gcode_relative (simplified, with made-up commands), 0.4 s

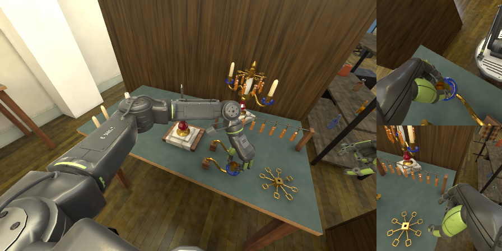R 519 -303 201, 0 50 -87, 100 0 0, 34, tips 15 13 124, 16 80 126, 6 43 74, -10 40 66, -21 39 59. L 457 -6 86, 1 7 -100, 43 90 6, 16, tips 23 -30 127, 21 -65 125, 2 -57 122, -10 -40 66, -22 -39 60. Base. Head 24 42. Camera 99 31 573, 68 30 -67, 41 -91 0

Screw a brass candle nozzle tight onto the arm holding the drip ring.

T1 G91 G1 X0.0 Y0.0 Z0.0 A0.0 B0.0 C0.0 S33.9
T2 G91 G1 X-0.2 Y0.3 Z-0.2 A0.0 B0.7 C-8.5 S0.9
